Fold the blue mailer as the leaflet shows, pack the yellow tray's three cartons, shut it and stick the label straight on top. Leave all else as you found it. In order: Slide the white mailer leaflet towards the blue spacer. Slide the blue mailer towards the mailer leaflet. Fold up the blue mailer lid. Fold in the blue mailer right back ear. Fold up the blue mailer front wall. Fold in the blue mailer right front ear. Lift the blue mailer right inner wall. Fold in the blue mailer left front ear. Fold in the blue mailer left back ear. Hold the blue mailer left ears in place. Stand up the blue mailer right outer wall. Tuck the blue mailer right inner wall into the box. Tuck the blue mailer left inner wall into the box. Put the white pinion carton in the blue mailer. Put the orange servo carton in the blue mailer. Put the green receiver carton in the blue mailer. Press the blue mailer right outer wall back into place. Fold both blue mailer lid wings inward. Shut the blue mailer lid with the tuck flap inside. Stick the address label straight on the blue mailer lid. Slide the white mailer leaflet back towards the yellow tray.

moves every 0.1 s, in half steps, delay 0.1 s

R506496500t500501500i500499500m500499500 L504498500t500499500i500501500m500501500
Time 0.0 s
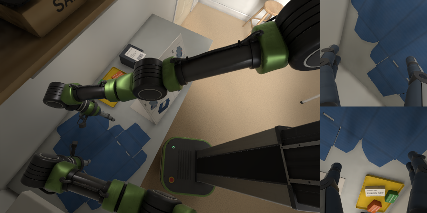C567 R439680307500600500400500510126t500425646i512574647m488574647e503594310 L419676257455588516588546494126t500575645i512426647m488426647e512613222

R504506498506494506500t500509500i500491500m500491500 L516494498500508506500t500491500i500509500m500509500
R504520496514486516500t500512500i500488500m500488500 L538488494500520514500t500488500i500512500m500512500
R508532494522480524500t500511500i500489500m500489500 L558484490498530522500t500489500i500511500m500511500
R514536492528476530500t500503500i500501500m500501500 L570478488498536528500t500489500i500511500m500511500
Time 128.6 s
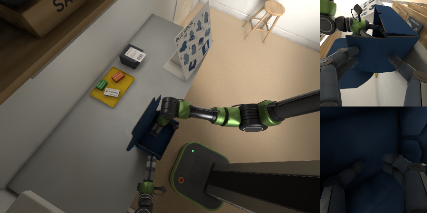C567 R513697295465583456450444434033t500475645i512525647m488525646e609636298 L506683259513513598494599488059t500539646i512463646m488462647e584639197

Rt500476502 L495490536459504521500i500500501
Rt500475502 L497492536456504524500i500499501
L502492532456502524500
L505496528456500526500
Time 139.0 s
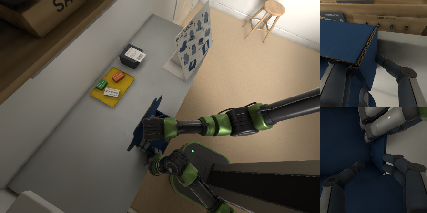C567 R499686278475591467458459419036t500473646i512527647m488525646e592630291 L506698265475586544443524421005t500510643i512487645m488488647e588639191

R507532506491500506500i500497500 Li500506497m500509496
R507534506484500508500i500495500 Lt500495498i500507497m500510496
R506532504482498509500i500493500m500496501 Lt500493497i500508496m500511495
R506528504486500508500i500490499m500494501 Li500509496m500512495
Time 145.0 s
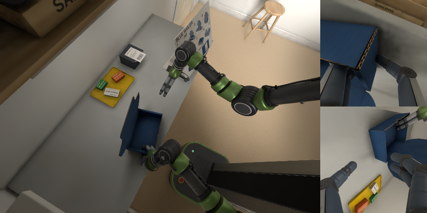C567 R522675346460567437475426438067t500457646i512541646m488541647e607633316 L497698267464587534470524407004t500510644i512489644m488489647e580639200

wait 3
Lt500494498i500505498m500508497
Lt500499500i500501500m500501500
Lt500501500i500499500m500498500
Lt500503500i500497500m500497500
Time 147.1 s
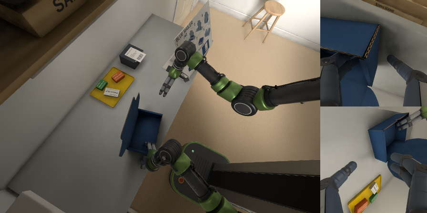C567 R522675346460567437475426438067t500457646i512541646m488541647e607633316 L498692267463587534471524408052t500536646i512467646m488466647e581639199

L530418462519496495500t500499500
L533438446531496490500
L534454435536494488500
L536462428540494486500
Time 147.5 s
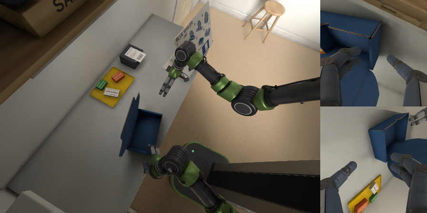C567 R522675346460566437475426438067t500457646i512541646m488541647e607633316 L503681260467583544474537411052t500535646i512467646m488466647e588639192

L536466428542494488500
L535468426542494488500
L536468428542492488500
L536468428542492488500
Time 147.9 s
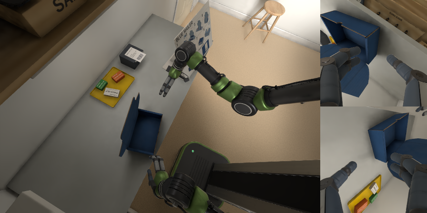C567 R522675346460566437475426438067t500457646i512541646m488541647e607633316 L508676251470575559479555419052t500535646i512467646m488466647e598637186

L532472440537494490500
L521482460
hold
hold
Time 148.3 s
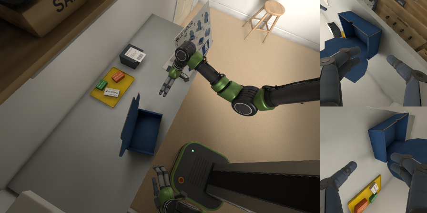C567 R522675346460567437475426438067t500457646i512541646m488541647e607633316 L512672242472565571485570430052t500535646i512467646m488466647e611634187

hold
hold
hold
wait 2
R504498499 L504498499
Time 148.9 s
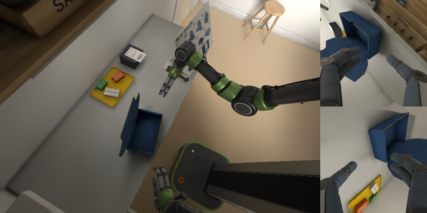C567 R522675346460567437475426438067t500457646i512541646m488541647e607633316 L512672242472564571485571431052t500535646i512467646m488466647e612634187

hold
hold
R504498499
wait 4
R503498501
R505498502 L503498501 B500500501
R508498503500502500500 L501498504 B500500503
R508498503 L502498506500502500500 B500499505
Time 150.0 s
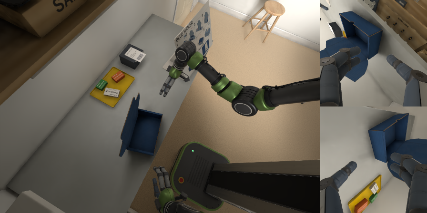C567 R523675346460567437475426438067t500457646i512541646m488541647e607633316 L513672242472564571485571431052t500535646i512467646m488466647e612634187

R510498505500504500500 L500500506 B500499506
R514498508 L501500508500504500500 B500499506
R517500511500504500500 L502500512500504500500 B501499507
R517500511500504500500 L502498512500504500500 B501499509
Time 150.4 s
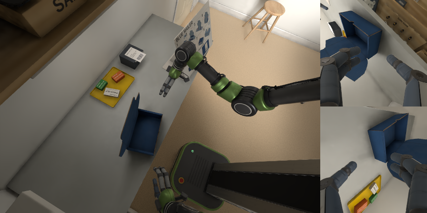C567 R522675345460566437475426438067t500457646i512541646m488541647e607634316 L513672242471564571486570430052t500535646i512467646m488466647e612634187

R520500514500506500500 L501498515500506500500 B501499511
R523498515500506500500 L500498517500506500500 B500498511
R525498517500506500500 L500498519502506499500 B500498512
R527498518500506500500 L503500522500506500500 B500498513
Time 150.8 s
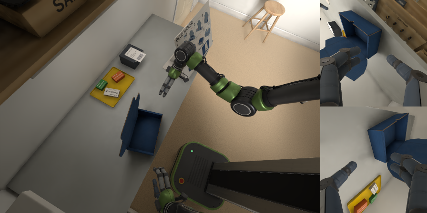C567 R522675345460566437475426438067t500457646i512541646m488541647e607634316 L512672241471564571486570430052t500535646i512467646m488466647e612635187

R530498520500508500500 L503500522500508500500 B501498515
R532498521500508500500 L502500525500508500500 B501498516
R532500521500508500500 L500500525500510500500 B501498517
R534500523500508500500 L500498529500510500500 B501498517
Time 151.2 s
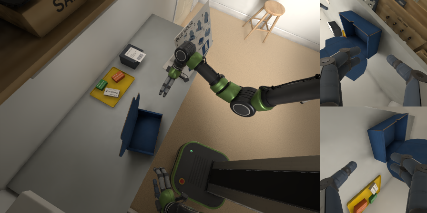C567 R522675345461566436475426438067t500457646i512541646m488541647e606635315 L513672241471564571486570430052t500535646i512467646m488466647e612635186

R536498525500510500500 L502498529500510500500 B501497518
R540498526500510500500 L504498530500510500500 B501497519
R542498528500510500500 L504500532500510500500 B501497520
R542498529500510500500 L502500534500510500500 B501498521
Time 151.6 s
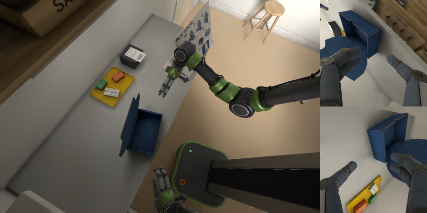C567 R521675345461566436475426438067t500457646i512541646m488541647e605636315 L513672241471565571486570430052t500535646i512467646m488466647e612636187

R544498531502512500500 L500500535502512500500 B501497522
R545500529502512500500 L499498535502512500500 B501497522
R547498532500512500500 L501498536502512500500 B501497523
R547500534500512500500 L503498538500512500500 B501497524
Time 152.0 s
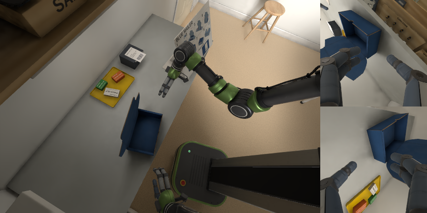C567 R521675345461567437475426437067t500457646i512541646m488541647e604637314 L512672241471564571487571431052t500535646i512467646m488466647e612637187

R548498535500512500500 L502498540500512500500 B501497524
R550500535500512500500 L502498540500512500500 B501497524
R551498536500512500500 L501498540500514502500 B501497525
R552498535500514500500 L502500540500514502500 B501496526
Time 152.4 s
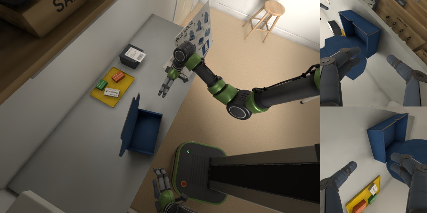C567 R521675344461566436476426437067t500457646i512541646m488541647e603637313 L512672240471564571487571430052t500535646i512467646m488466647e612638187

R553498535500514500500 L504500542500514500500 B501496526
R555500536500514500500 L503500542500514500500 B501496526
R554498537500514500500 L502498544500514500500 B501497526
R553500536500514500500 L501498542500514500500 B501497526
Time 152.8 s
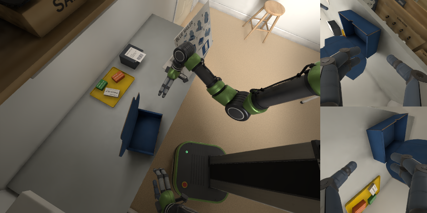C567 R521675344461566436476426438067t500457646i512541646m488541647e601638311 L513672240471564571487571430052t500535646i512467646m488466647e613638188

R553498537500514500500 L503498544500514500500 B501497526
R554498536502514500500 L502498542500514500500 B501496527
R555500537500514500500 L501498544502514500500 B502496527
R554500538500514500500 L502500544502514500500 B502496526
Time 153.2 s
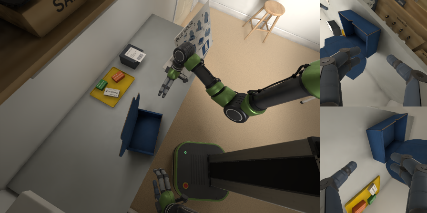C567 R521675344461566436476426438067t500457646i512541646m488541647e600638310 L513672240471564571487570430052t500535646i512467646m488466647e613639188

R554498539500514500500 L501500544500514500500 B501496526
R553498536500512500500 L501500542500514500500 B501497526
R555498536500512500500 L504498543500514500500 B501497526
R552498534500512500500 L503498541500514500500 B501497525
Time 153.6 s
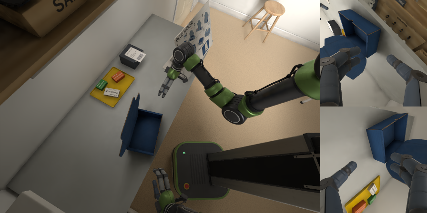C567 R521675344461566436476426438067t500457646i512541646m488541647e598639308 L512672240470564571487571430052t500535646i512467646m488466647e613639189

R550498535500514498500 L502498541500514500500 B501496525
R551500536500514498500 L502498541500514500500 B501496525
R551500535500514500500 L501498541500514500500 B501497525
R548500534502512500500 L500498541500512500500 B501497524
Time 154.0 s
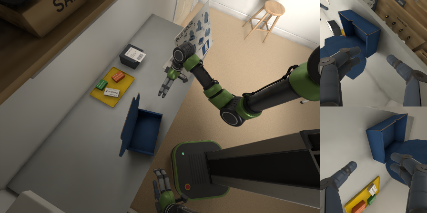C567 R521675344461566436476426438067t500457646i512541646m488541647e595639306 L513672240471564571487571430052t500535646i512467646m488466647e613639191

R548498533502512500500 L502498537502512500500 B501497523
R546498531502512500500 L502500535502512500500 B501497522
R546498532500512500500 L503500536500512500500 B501497522
R544498530500510500500 L503498536500512500500 B501497521
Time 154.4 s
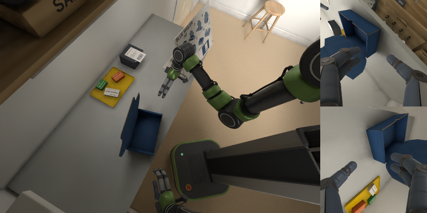C567 R521675344461567436476426437067t500457646i512541646m488541647e593639303 L513672240471564571487571431052t500535646i512467646m488466647e614639192

R541498530500510500500 L501498534500510500500 B501497520
R541498529500510500500 L500498534500510500500 B501497519
R540498527500510500500 L501500530500510500500 B501497519
R538498525500510500500 L503500528500510500500 B501498518
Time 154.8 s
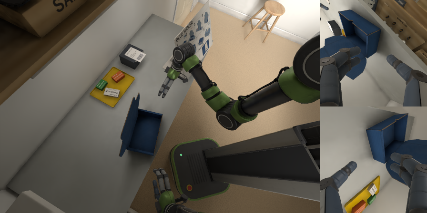C567 R521675344461566436476426437067t500457646i512541646m488541647e590639302 L512672240471564571487571430052t500535646i512467646m488466647e614639193

R536500525500510500500 L503498528500510500500 B501498517
R534500523500508500500 L503498527502508501500 B501498516
R533498521500508500500 L502498524502508501500 B501498515
R531498520500506500500 L501500524500508500500 B500498514
